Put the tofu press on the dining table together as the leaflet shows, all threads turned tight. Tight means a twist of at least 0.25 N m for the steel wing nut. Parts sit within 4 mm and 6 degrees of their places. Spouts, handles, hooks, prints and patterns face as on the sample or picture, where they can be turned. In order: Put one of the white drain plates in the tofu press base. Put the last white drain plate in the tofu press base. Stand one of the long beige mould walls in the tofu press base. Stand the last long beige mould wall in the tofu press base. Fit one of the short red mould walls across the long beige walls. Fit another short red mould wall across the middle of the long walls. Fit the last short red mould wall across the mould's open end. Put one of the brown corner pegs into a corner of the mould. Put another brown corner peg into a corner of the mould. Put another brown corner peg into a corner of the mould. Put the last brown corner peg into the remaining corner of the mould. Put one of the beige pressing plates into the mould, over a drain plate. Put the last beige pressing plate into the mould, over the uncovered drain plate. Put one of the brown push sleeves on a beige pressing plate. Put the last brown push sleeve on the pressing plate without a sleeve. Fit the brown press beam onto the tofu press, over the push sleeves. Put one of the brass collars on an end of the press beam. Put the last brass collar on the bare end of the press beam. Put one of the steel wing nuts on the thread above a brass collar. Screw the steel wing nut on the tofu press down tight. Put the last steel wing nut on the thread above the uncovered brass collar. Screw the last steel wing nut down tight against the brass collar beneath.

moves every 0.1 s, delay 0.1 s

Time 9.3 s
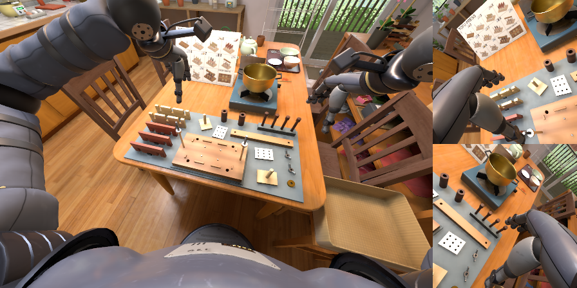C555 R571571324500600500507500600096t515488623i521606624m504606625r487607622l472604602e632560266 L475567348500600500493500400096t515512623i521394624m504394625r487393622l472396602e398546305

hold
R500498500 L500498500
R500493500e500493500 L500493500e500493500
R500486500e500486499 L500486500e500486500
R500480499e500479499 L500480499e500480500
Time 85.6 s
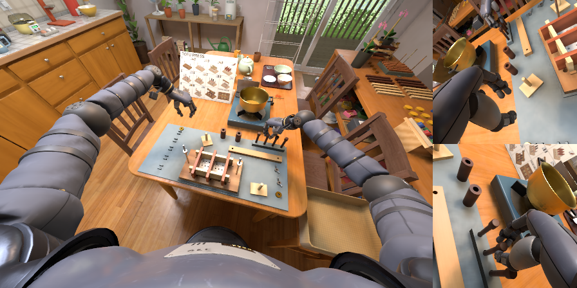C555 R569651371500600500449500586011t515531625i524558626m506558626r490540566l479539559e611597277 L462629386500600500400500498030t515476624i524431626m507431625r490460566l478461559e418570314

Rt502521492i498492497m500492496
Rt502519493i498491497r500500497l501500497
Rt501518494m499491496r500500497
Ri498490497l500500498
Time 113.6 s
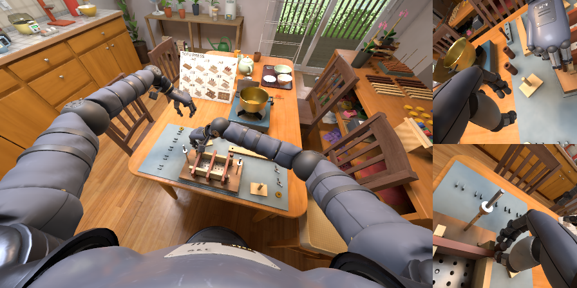C555 R479649350499600504413497549014t515530625i524560626m505559625r490543556l478542551e570600298 L462629386500600500400500498030t515476624i524431626m507431625r490460566l478461559e418569314

R503482501t500492500m501513500r500499504l501498505
R512482504t500495500i500508500m501509500r500498507l500499504
R524484507r500499504l500499503
R537487511r500500503l500500502
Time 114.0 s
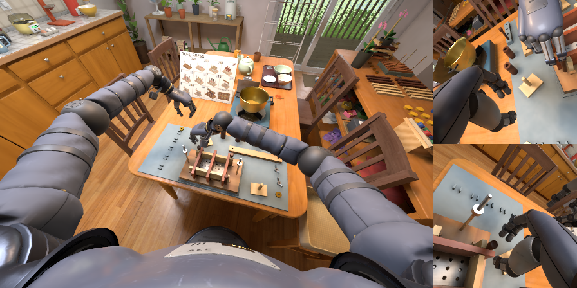C555 R483642351499600504413497549034t515522624i524572625m506571625r490541562l478540555e573596299 L462629386500600500400500498030t515476624i524431626m507431625r490460566l478461559e418569314

R545490513499500500500r500500502
R549494514r500500502l500500502
R549496515499500500500r500500502
R549498515r500500502l500500502
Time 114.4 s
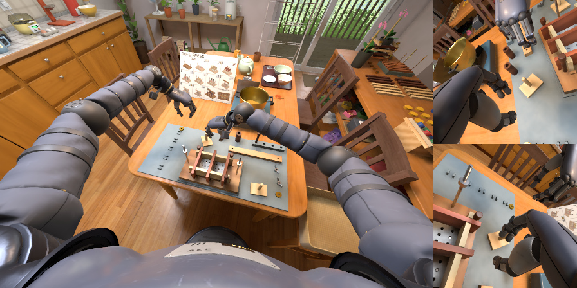C555 R502638357499600503413497549034t515522624i523572626m506571625r490541564l478540557e586593297 L461629386500600500400500498030t515476624i524431626m507431625r490460566l478461559e417569314

R549499515499500499500
R549500514r500499501l501500501
R549500514499500499500e520491493
R549501515l501499501
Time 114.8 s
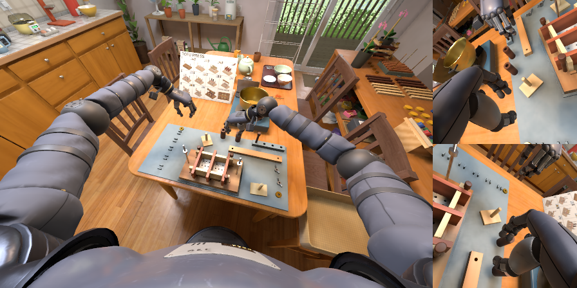C555 R524638364499600502413498549034t515522624i523572626m506571625r490540566l478540559e597591293 L462629386500600500400500498030t515476624i524431626m507431625r490460566l478461559e418569314

R549502515499500500500
R549504515
R548506514
R541510512499500499500
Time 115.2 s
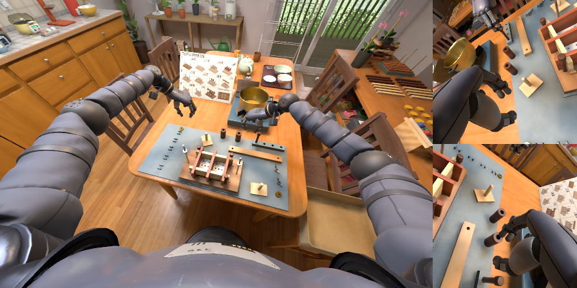C555 R546639371499600501413499549034t515522624i523572626m506571625r490540566l479539560e603588290 L462628386500600500400500498030t515476624i524431626m507431625r490460566l478461559e418569314

R533513510
R519514506
R508515502
R502510500
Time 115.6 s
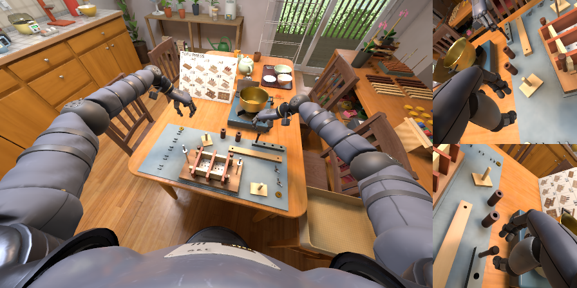C555 R558644374500600500413500549034t515522624i523572626m506571625r490540566l479539560e603589290 L462628386500600500400500498030t515476624i524431626m507431625r490460566l478461559e417569314

hold
hold
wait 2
R500509501t500505500i500495500m500495500
R499517501
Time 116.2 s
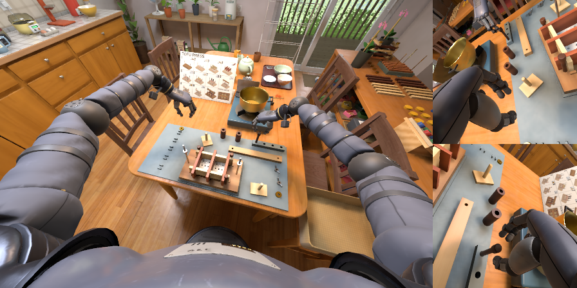C555 R558646374500600500413500549034t515522624i523572626m506571625r490540566l479539560e602590290 L462628386500600500400500498030t515476624i524431626m507431625r490460566l478461559e418569314

R499514500t500505500i500494500m500495500
Rt500505500i500494500m500495500
Rt500504500i500494500m500495500
Rt500504500i500494500m500495500
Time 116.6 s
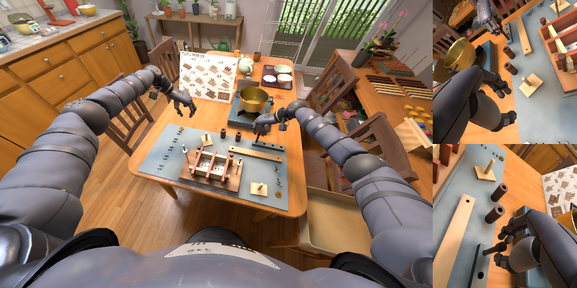C555 R558651374500600500413500549022t515528624i523565626m506565625r490540566l479539560e600592290 L462629386500600500400500498030t515476624i524431626m507431625r490460566l478461559e418569314

Rt500504500i500494500m500495500
Rt500505500i500494500m500495500
Rt501500500i500499500m500495500
Rm500495500
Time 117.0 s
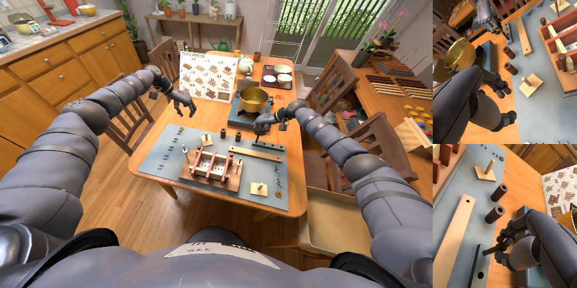C555 R558651374500600500413500549012t515531625i524559626m506559625r490540566l479539560e600592290 L462628386500600500400500498030t515476624i524431626m507431625r490460566l478461559e418569314

Rt501507498i500495498m500498499
Rt500515496i499492498m500497498r500500497l500500498
Rt500517495i499491497m500497497
Rm500495497r500500497l501500497
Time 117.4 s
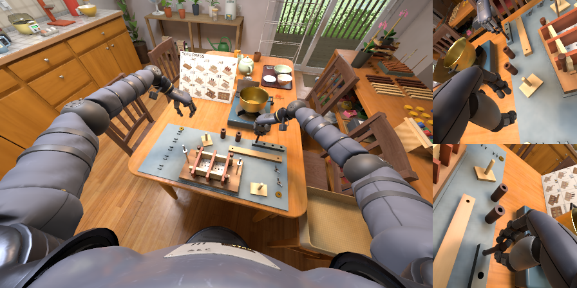C555 R558651374500600500413500549010t515532625i524558626m506557625r490540566l479539559e600592290 L462628386500600500400500498030t515476624i524431626m507431625r490460566l478461559e418569314

Rt502514496m499494497r500500497l501501497
Rm499493497r500500497
R500498500t503515495i498491497r500500497l500500498
R500486500r500500497l500500498
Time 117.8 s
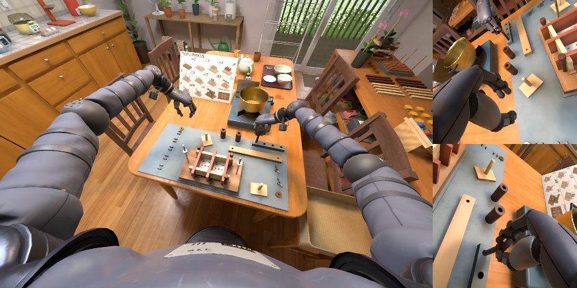C555 R558651374500600500413500549009t514533624i525557626m506557625r490540562l479540556e600592290 L462628386500600500400500498030t515476624i524431626m507431625r490460566l478461559e418569314

R499474500t503516495i497491497l500500498e509487501
R496469498i497490496r500501497l500501498
R492470495l500501498
R480472488t502516495i497489496
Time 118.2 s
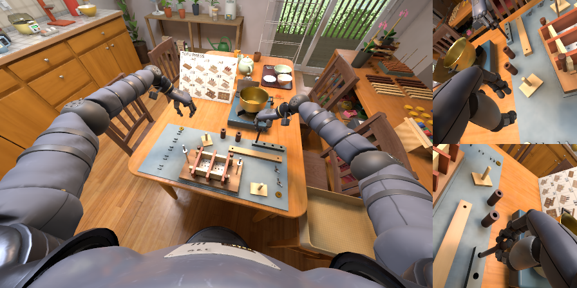C555 R557642374500600500413500549008t515534624i524558626m506557625r491540559l479540553e604587290 L461628386500600500400500498030t515476624i524431626m507431625r490460566l478461559e418569314

R469475481m500493497r499501499l500501499
R461479476t502517494i497489496l500501499
R457483475t503518494i497488496r499501499
R455486474r500502499e498497503
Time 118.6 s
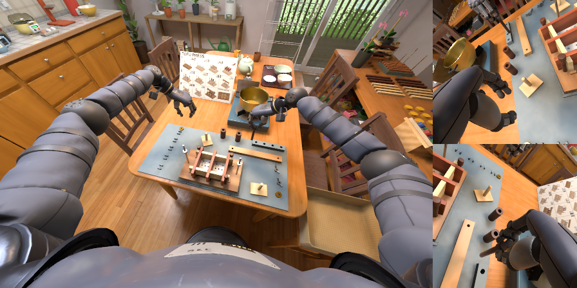C555 R545631367500600500413500549008t515534624i524558626m506557625r490541557l478541552e607585289 L462628386500600500400500498030t515476624i524431626m507431625r490460566l478461559e418569314

R455488473i498487495
R455490473t502518494i498487495
R455492473
R455493473
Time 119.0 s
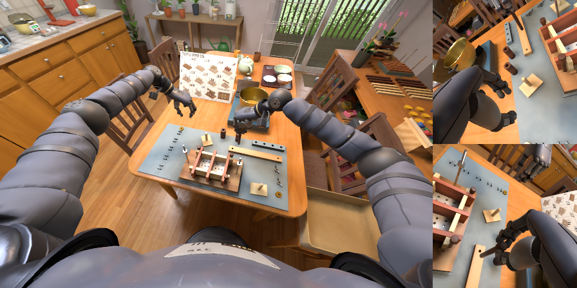C555 R525626355501600500413500549008t515534624i525557626m506557625r490543556l478542551e605585291 L462629386500600500400500498030t515476624i524431626m507431625r490460566l478461559e418569314

R455493473
R455494473
R454495473500500501500
R454496472e473503513
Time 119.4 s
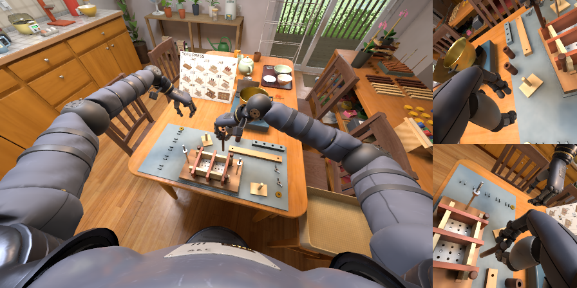C555 R505623343500600500413500549008t514534624i525557626m506557625r490543556l478542551e596587295 L462629386500600500400500498030t515476624i524431626m507431625r490460566l478461559e418569314

R455496472
R455497473
R455500474
R460504476
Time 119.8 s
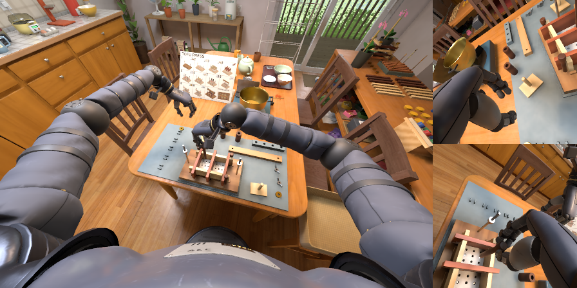C555 R485621330500600500413500549008t514534624i525557626m506557625r490543556l478542551e583588301 L462629386500600500400500498030t515476624i524431626m507431625r490460566l478461559e418569314

R467507480
R480511487
R491512494
R497508498
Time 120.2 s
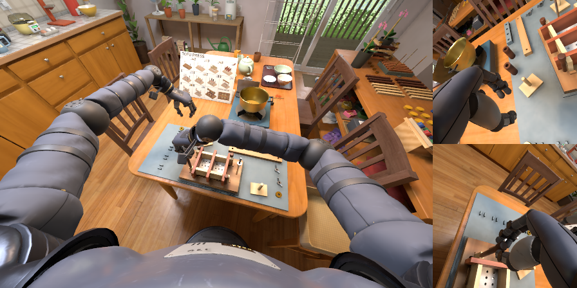C555 R471624322500600500413500549008t514534624i525557626m506557625r490543556l478542551e571592302 L462629386500600500400500498030t515476624i524431626m507431625r490460566l478461559e418569314

hold
hold
hold
R502506499501500502500
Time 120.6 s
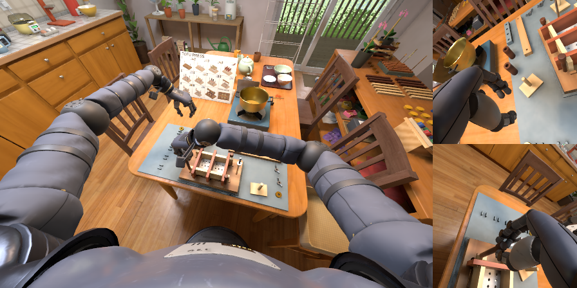C555 R470626321500600500413500549008t514534624i525557626m506557625r490543556l478542551e570593302 L462628386500600500400500498030t515476624i524431626m507431625r490460566l478461559e418569314

R503512498501500504500
R503517499t504518494i496487495
R503521500
R503523501
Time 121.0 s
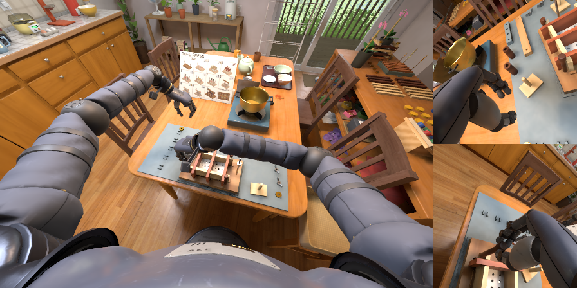C555 R471632321496600501413496549008t515534624i524558626m506557625r490543556l478542551e573597299 L461628386500600500400500498030t515476624i524431626m507431625r490460566l478461559e417569314

R502523502
R502519501
R501514500e502503497
R500508500
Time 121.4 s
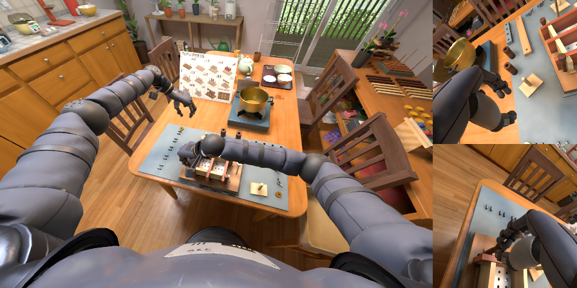C555 R472641321496600501413496549008t515534624i523558626m506557625r490543556l478542551e574601296 L462629386500600500400500498030t515476624i524431626m507431625r490460566l478461559e418569314

hold
hold
hold
Rt502518494
Rt502521492i498484494m500492496
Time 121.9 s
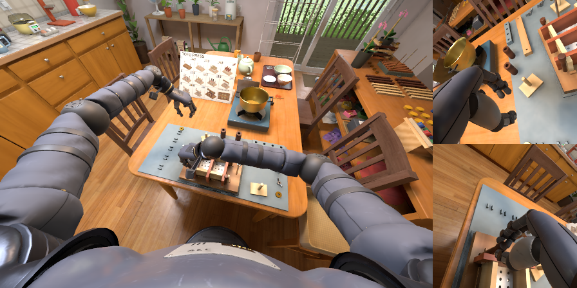C555 R472643321496600501413496549008t515534624i523558626m506557625r490543556l478542551e574601296 L462629386500600500400500498030t515476624i524431626m507431625r490460566l478461559e418569314

R500502500t503525490i497482493m500490495
R500504500t503526490
R500505500
R500505499i496483492
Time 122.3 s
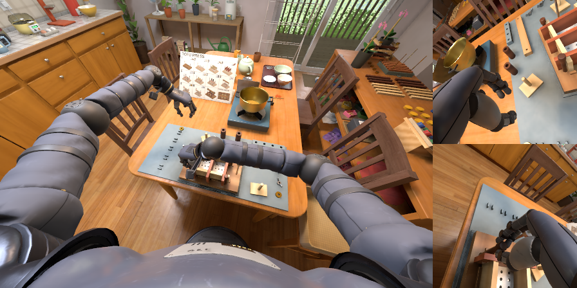C555 R472644322496600501413496549008t515534624i524557626m506557625r490543556l478542551e574601296 L462629386500600500400500498030t515476624i524431626m507431625r490460566l478461559e418569314

R500506499
R501507499
R501508500
R501509500
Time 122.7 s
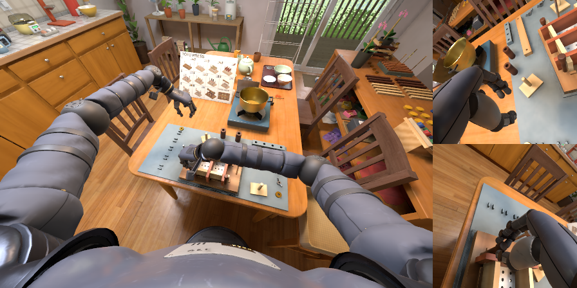C555 R472646322496600501413496549008t514534624i525556626m506557625r490543556l478542551e574602295 L462629386500600500400500498030t515476624i524431626m507431625r490460566l478461559e418569315

R501509500
R501509499t505526490
R501509499
R501510500
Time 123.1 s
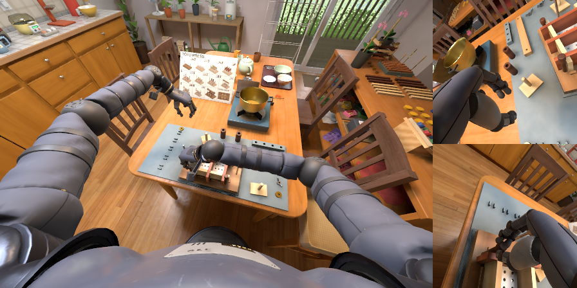C555 R471648322496600501413496549008t514534624i525556625m506557625r490543556l478542551e574603295 L462629386500600500400500498030t515476624i524431626m507431625r490460566l478461559e418569315

R501510500
R501509499t506526489
R501507499
hold
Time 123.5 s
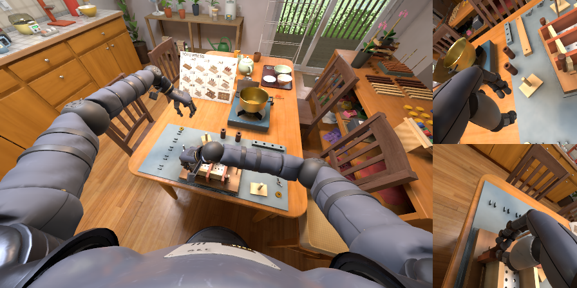C555 R471650322496600501413496549007t514534624i525556625m506557625r490543556l478542551e574604294 L462629386500600500400500498030t515476624i524431626m507431625r490460566l478461559e418569315

hold
R501503500t503513496i497491497m500494498 L506501499500498500500
R501500500t500500501i500499500m500500501 L513503497500496500500
R501499500t500499500i500501500m500502500 L522513495500493500500
R501499500t500498500i500502500m500503500 L529523493500491500500
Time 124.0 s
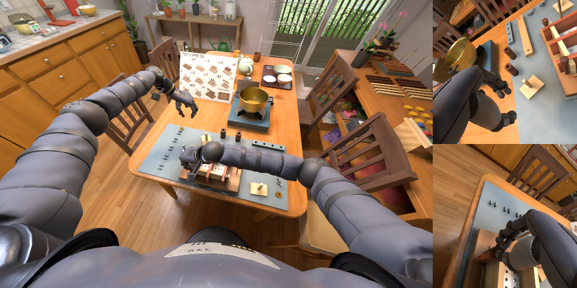C555 R472649321496600501413496549009t514533624i525557626m507558626r490543556l478542551e574604294 L464629385500600500400500495030t515476624i524431626m507431625r490460566l478461559e417569314

R500498500t500497499i500504499m500504499 L533530491501490500500
R500494500t501493499i500509499m500508499r500499502l500499501 L534532491501489500500
R501485499t501492500i499512499m500509500r500497503l500498504 L530533491500490500500
R504477499500499500500t501495500i499508500r500498506l500499503 L525532493500493499500
